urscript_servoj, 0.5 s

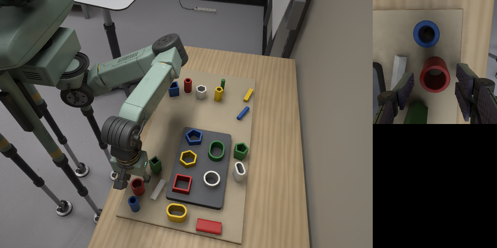R joints -18 111 75 116 64 93 -8, 514 -286 75, 0 -1 -100, -100 6 0, 54. Torso joints 587. Base. Camera 724 -618 820, -10 61 -79, 98 17 0
servoj([-0.3223, 1.9442, 1.3100, 2.0225, 1.1214, 1.6222, -0.1351])
rq_move(140)
set_torso([0.587])
set_base([0.000, 0.000, 0.0000])

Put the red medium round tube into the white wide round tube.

servoj([-0.3227, 1.9365, 1.3204, 2.0315, 1.1323, 1.6135, -0.1328])
rq_move(189)
